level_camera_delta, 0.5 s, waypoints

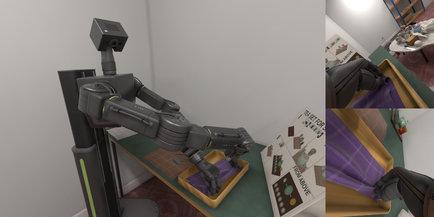R 309 461 598, 37 93 -3, -26 13 96, 0, tips 16 35 103, 21 43 106, 5 37 104, -9 36 47, -18 35 42. L 156 464 464, 14 98 -16, -64 21 74, 0, tips 12 -44 100, 20 -48 105, 2 -46 105, -9 -36 47, -18 -35 43. Base. Camera 483, -2 27 96, 100 6 0

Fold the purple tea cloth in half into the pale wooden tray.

R500500500501501500500t500524487i494483492m498489492r500500500l501499501 L502500500500499501500t504483490i497514494m502511493r500500500l501501501 B500500500
